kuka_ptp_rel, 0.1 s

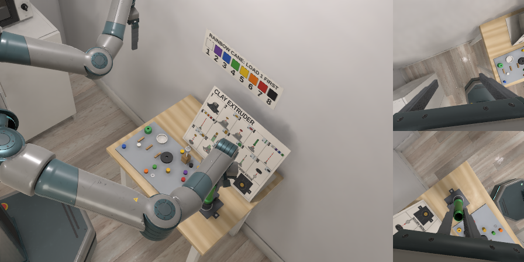R joints 72 49 -83 75 -100 80 -32, 678 -424 164, 0 0 -100, -85 53 0, 27. L joints 66 -23 51 87 -64 -116 -50, 675 308 310, 0 0 -100, 0 -100 0, 128. Torso joints 807. Base. Camera 146 -857 1434, 39 44 -81, 85 -51 13

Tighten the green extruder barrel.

R: PTP_REL {A1 0.30, A2 0.04, A3 -0.42, A4 0.02, A5 0.25, A6 -0.14, A7 11.63}
R: GRIP(21.0)
L: PTP_REL {A1 0.07, A2 0.01, A3 -0.02, A4 -0.02, A5 -0.04, A6 -0.06, A7 -0.01}
SET_torso({t1 -0.8})
